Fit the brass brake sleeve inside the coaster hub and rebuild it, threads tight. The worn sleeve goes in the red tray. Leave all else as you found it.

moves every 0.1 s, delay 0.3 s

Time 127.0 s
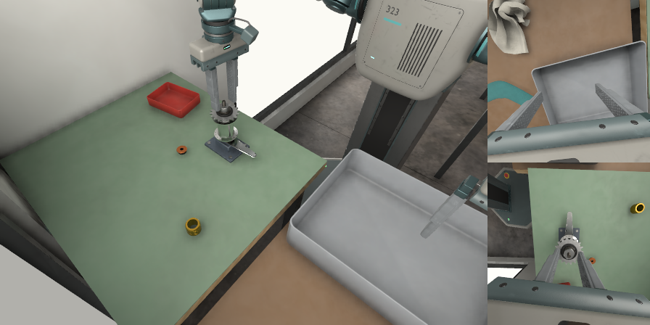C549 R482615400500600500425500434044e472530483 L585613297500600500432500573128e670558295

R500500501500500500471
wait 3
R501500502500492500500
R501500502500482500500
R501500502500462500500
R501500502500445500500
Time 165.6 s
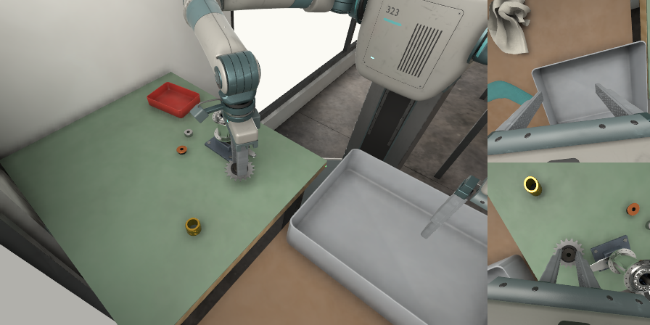C549 R492641368500600500470500595033e470564450 L586613297500600500432500573128e670558295

hold
R499500501500500500515
hold
hold
hold
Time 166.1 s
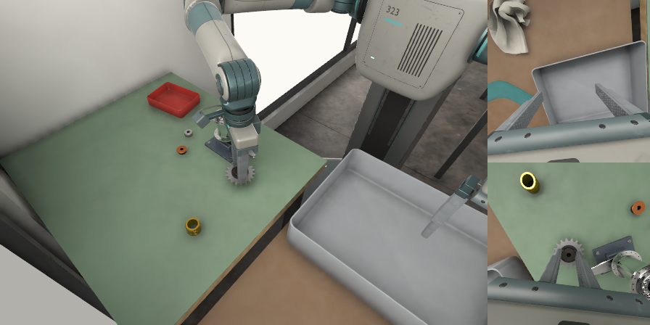C549 R492643368500600500470500595033e470565450 L586613297500600500432500573128e670558295

R501492502500500500540
R501478502
R499459504e501478505
R498442508e502467508
R496431516e501462516
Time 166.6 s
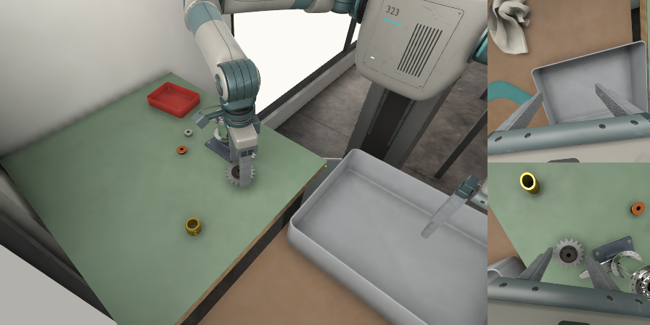C549 R492642368500600500470500595089e470565450 L586613297500600500432500573128e670559295

R494427524e500462524
R490431534e498467533
R487437544e497472541
R484450553e495480549
R482464559e494488555
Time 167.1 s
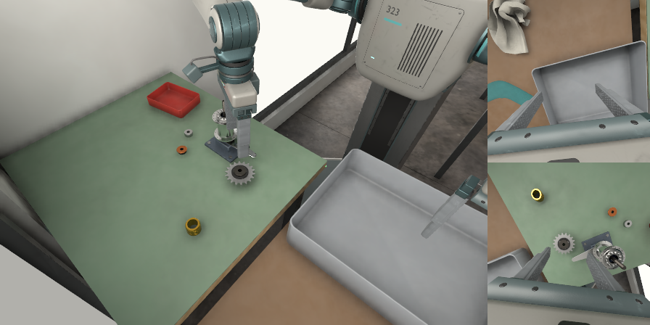C549 R491620372500600500470500595088e470552455 L586613297500600500432500573128e670558295

R483487556
R487510543
R493530526
R497544512
R499549505
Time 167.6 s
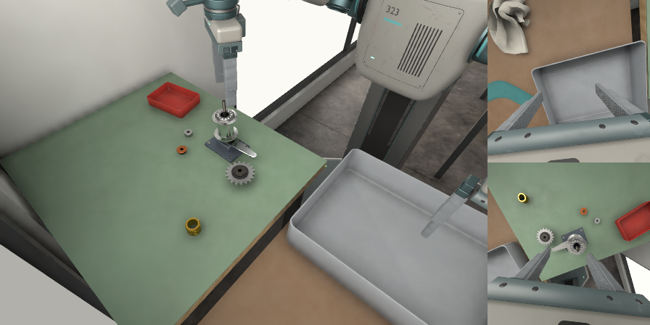C549 R483600396500600499470501595088e467543477 L586613297500600500432500573128e670559295

R500549501e495523499
R501541501
R501529501
R501516501
R501507501
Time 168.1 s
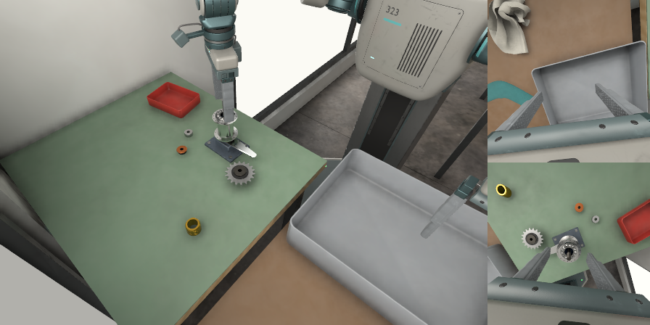C549 R482617400500600500470500595088e465553483 L586613297500600500432500573128e670559295

R501502501499500500460
R500500501499500500460
R500500501500500500460
R500500501500500500490
R500500501500500500490
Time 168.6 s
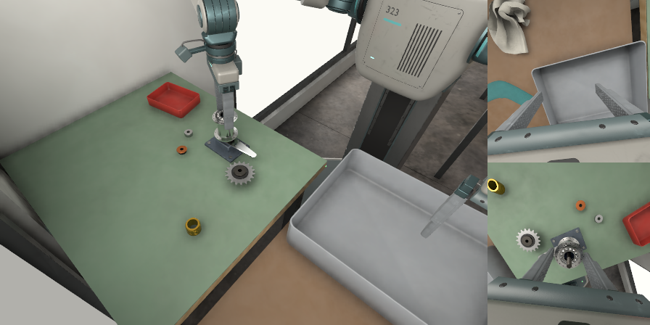C549 R482625400500600500470500595067e464557483 L586613297500600500432500573128e670559295

R500500501500500500490
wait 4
R501488501
R501475501
R501462501
R501456501
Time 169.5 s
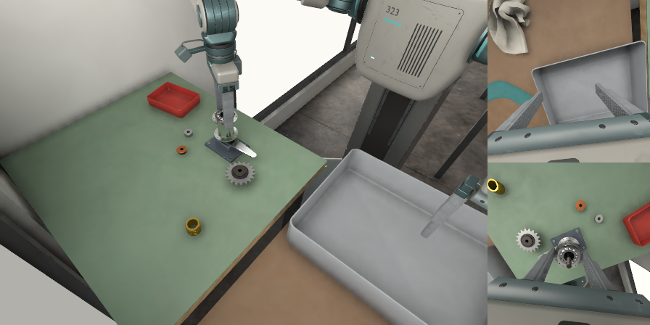C549 R482625400500600500470500595068e464557483 L586613297500600500432500573128e670559295

R501456501
R500456501e505478498
R500458501e505479499
R500458501e506478497
R501458501
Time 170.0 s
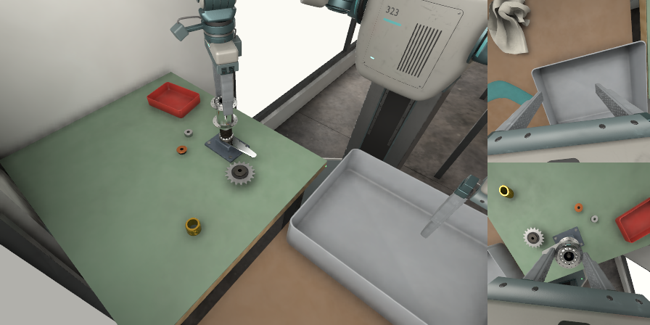C549 R482614400500600500470500595068e465551483 L586613297500600500432500573128e670559295

R500457500
R497456495
R491459488
R480475475
R470496463e504499464
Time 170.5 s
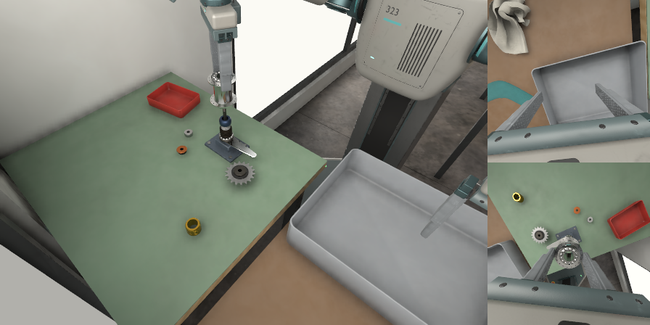C549 R482594400500600500470500595068e468542483 L586613297500600500432500573128e670558295

R464525457e501513460
R464546456e499523461
R469563463e496534467
R475571470499500501500e495539473
R481577479e494542480
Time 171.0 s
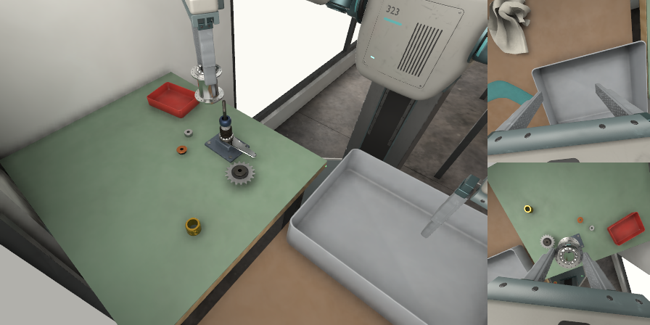C549 R473587388501600500470500595068e470538471 L586613297500600500432500573128e670558295

R487579486e494544485
R492573492e495540489
R496564496e497533493
R499545499
R501528501
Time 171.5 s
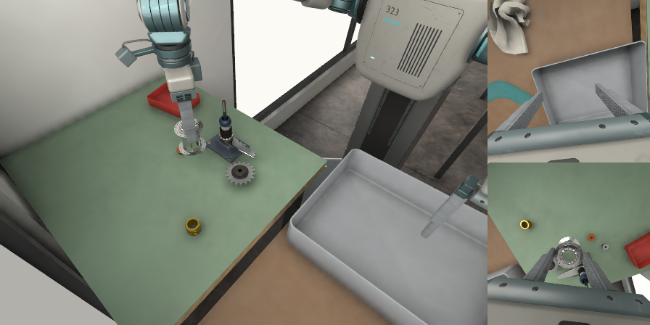C549 R462617375500600500470500595068e468554461 L586613297500600500432500573128e670558295

hold
R501503502
hold
hold
hold
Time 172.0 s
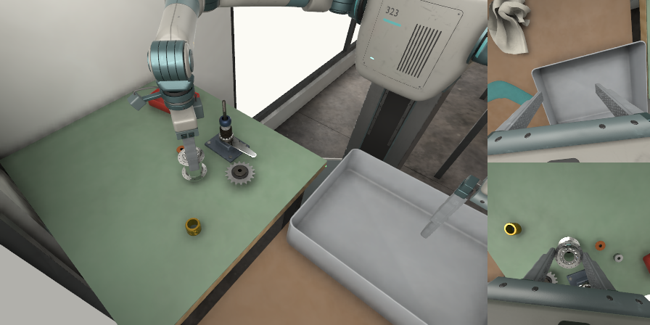C549 R461636374500600500470500595068e467564459 L586613297500600500432500573128e670559295

R500500501500500500514
hold
hold
hold
R501498502
R501487502
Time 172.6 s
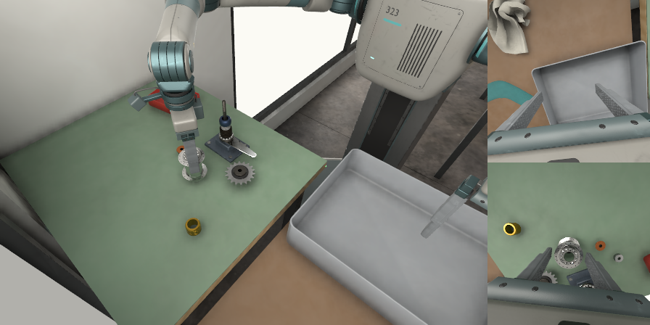C549 R461637374500600500470500595082e467564459 L586613297500600500432500573128e670559295

R501472502500500500469
R504453506
R509440511
R517436522
R526439532
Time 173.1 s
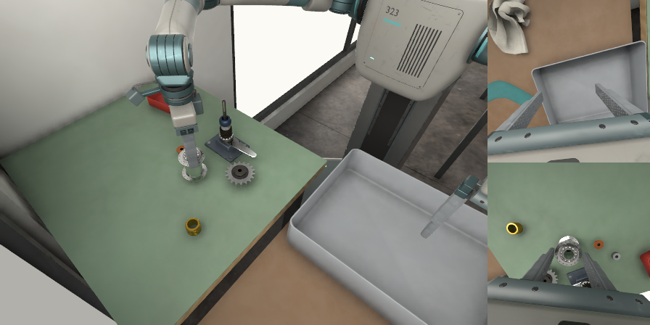C549 R461634374500600500470500595070e467562459 L586613297500600500432500573128e670559295

R534450543
R539461550e499477541
R539478550
R535493545
R524512532
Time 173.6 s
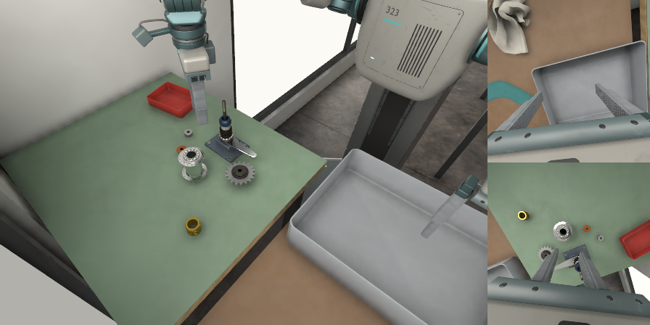C549 R470607385499600499470500595051e467550469 L586613297500600500432500573128e670559295

R513527518
R505540507
R502547502
R502548501e495523499
R501545502
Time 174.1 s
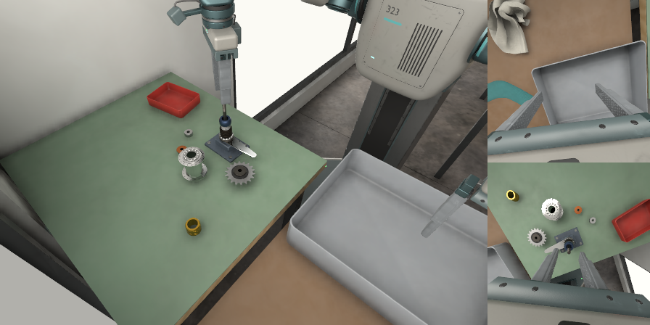C549 R481607400499600499470500595051e466548483 L586613297500600500432500573128e670559295

R501533502
R501522502
R501510501
R500505501500500500460
R500501501500500500460
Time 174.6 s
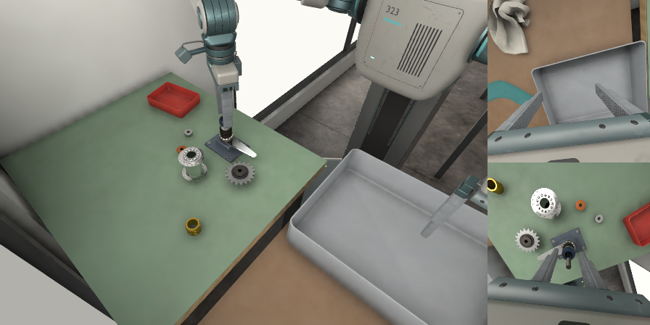C549 R482626400500600500470500595051e464557483 L586613297500600500432500573128e670558295

R500500501500500500460
R500499501499500500490
R500499501499500500490
R500499501500500500490
hold
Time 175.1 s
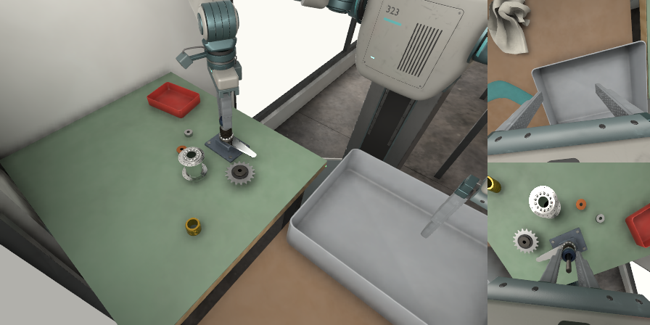C549 R482629400500600500470500595033e464559483 L586613297500600500432500573128e670558295

hold
hold
hold
hold
R501488501
R501477501
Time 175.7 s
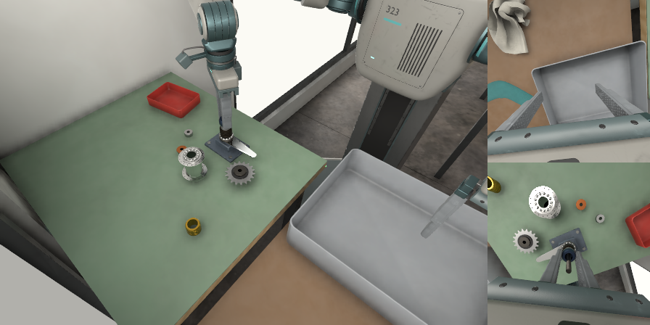C549 R482629400500600500470500595033e464559483 L586613297500600500432500573128e670558295

R501466501
R501462501
R501461501e504480499
R501461501e505478497
R500461501
R500462502
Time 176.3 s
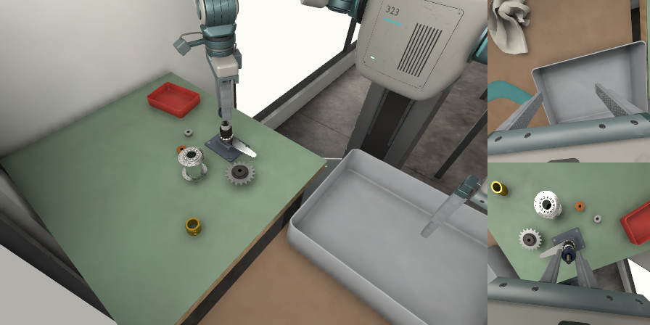C549 R482620400500600500470500595033e464555484 L586613297500600500432500573128e670558295

R497468509
R493477518
R486496535
R480515548
R477535554
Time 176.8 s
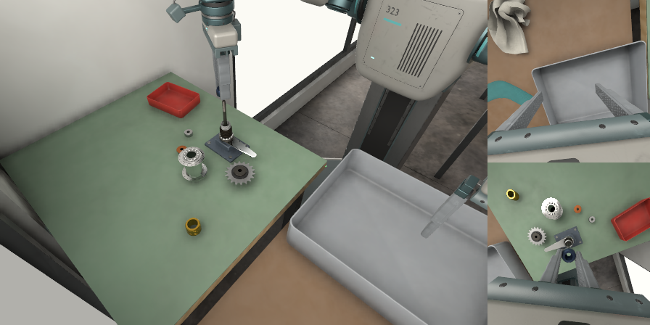C549 R482605400500600500470500595033e466546484 L586613297500600500432500573128e670559295

R478549552e500530553
R482560545
R486566537
R490570528
R492571520e501531520
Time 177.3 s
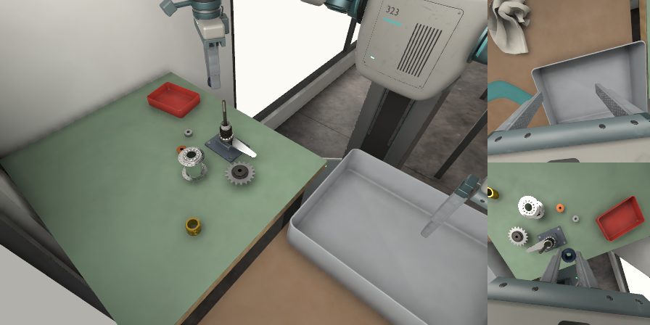C549 R473611419500600500470500595033e466554503 L586613297500600500432500573128e670559295

R496565513
R498554507
R500537503
R500523502
R501510501
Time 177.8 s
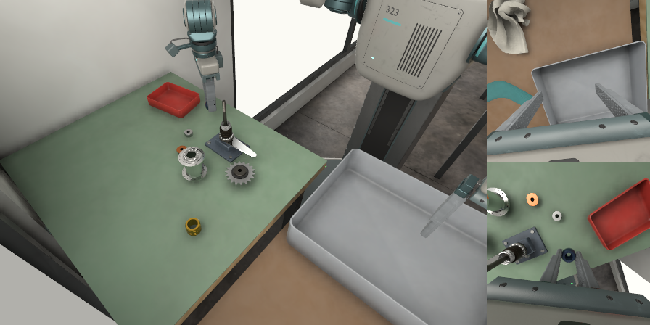C549 R468641430500600500470500595033e466567515 L585613297500600500432500573128e670559295

hold
R501500500
hold
hold
R501500500499500501514
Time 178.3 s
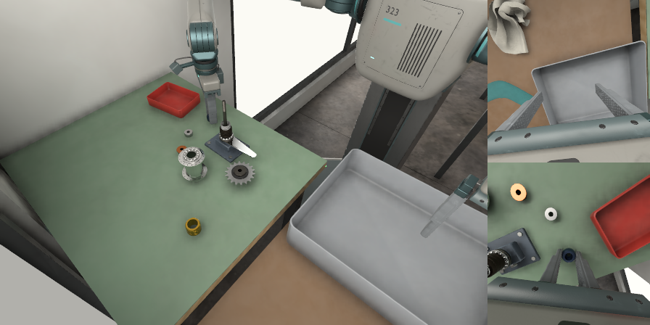C549 R468652431500600500470500595033e466572515 L586613297500600500432500573128e670559295

hold
hold
R501499501500500500500
R501492501
R501479500
R501460499
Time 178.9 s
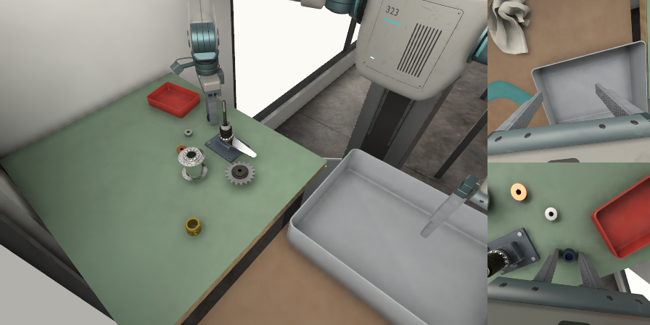C549 R468652431499600500470500595047e466572516 L585613297500600500432500573128e670559295

R502442497500500500497e501475498
R505431492
R508426484
R512427475
R515431467e497464461
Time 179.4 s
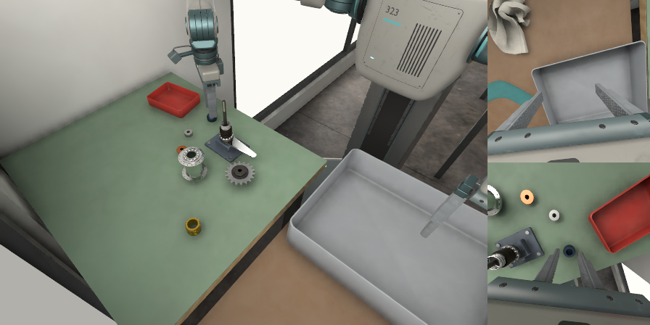C549 R468641431499600500470500595044e466568516 L585613297500600500432500573128e670559295

R519439458
R523449449
R525466447
R523486450
R517509464
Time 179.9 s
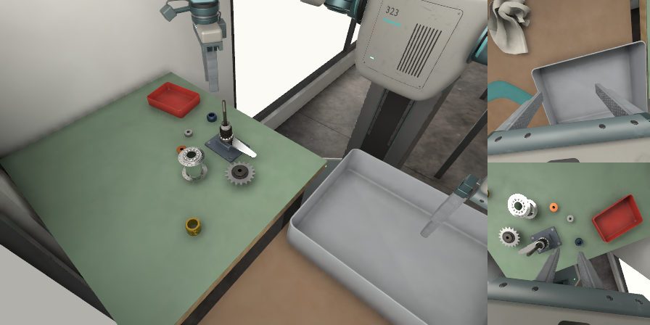C549 R473611419500600500470500595044e466553504 L585613297500600500432500573128e670559295

R510529479e497511478
R504543493e496517492
R501550500
R500552502
R500550501
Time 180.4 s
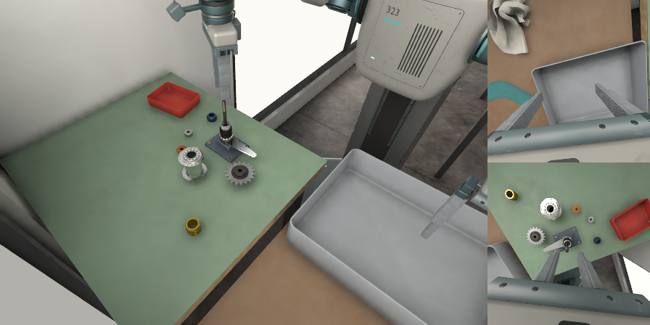C549 R482607400500600500470499595044e466548484 L586613297500600500432500573128e670559295

R500541501
R501529501
R501516501
R501507501
R500502501500500500460
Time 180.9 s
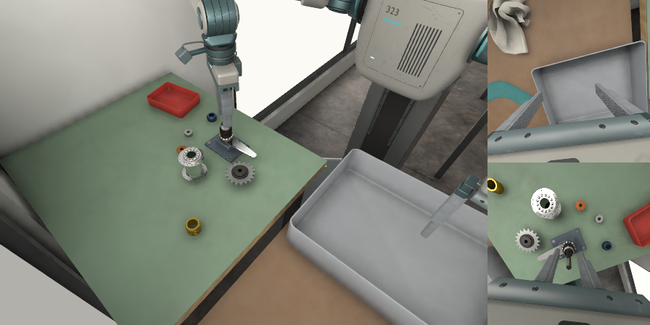C549 R482626400500600500470500595044e464558483 L586613297500600500432500573128e670559295

R500500501500500500460
R500500501500500500473
hold
hold
hold
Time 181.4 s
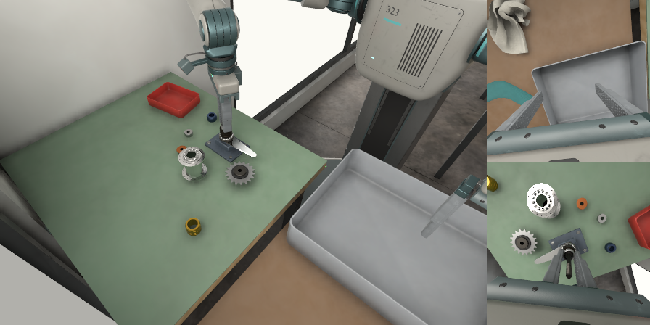C549 R482633400500600500470500595027e463561483 L586613297500600500432500573128e670559295

R501488501
R501477501
R500465501
R501462501e503480500
R500460501e504478499
R501461501
R501461501
R502462500
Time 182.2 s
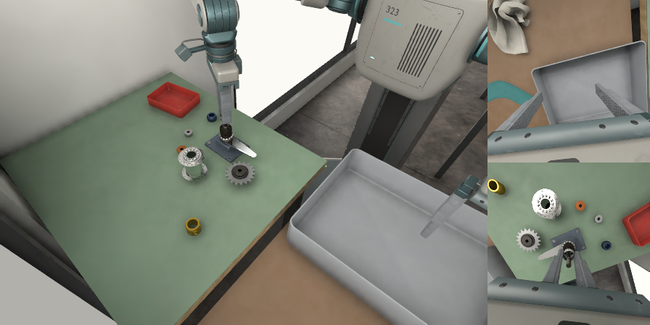C549 R482623400500600500470500595027e464556484 L586613297500600500432500573128e670559295

R508466498
R519474494
R536491487
R551509481e504495467
R559529478e504502459
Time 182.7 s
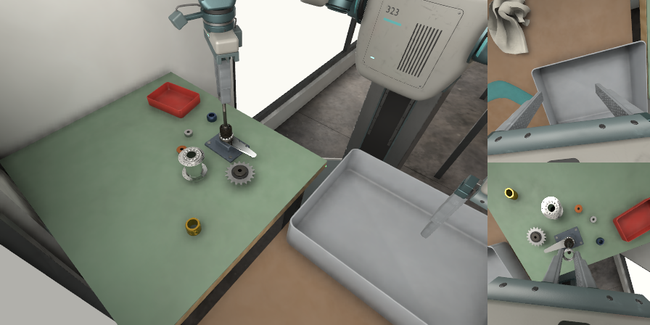C549 R482607400500600500470500595027e466548483 L586613297500600500432500573128e670559295

R558543479
R551555482
R544562485
R534569489e500535468
R526571492
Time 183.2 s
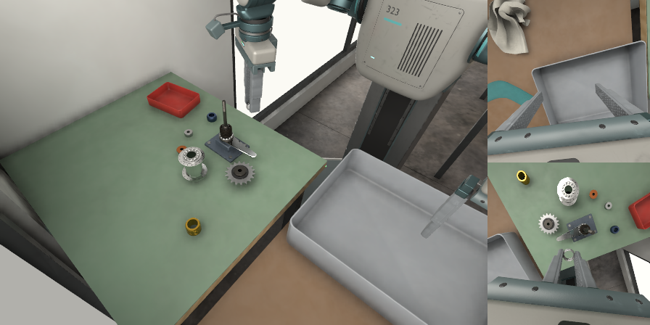C549 R500610393499600500470499595027e468546469 L586613297500600500432500573128e670558295

R516565496
R509555498
R503539500
R501524501
R500511501
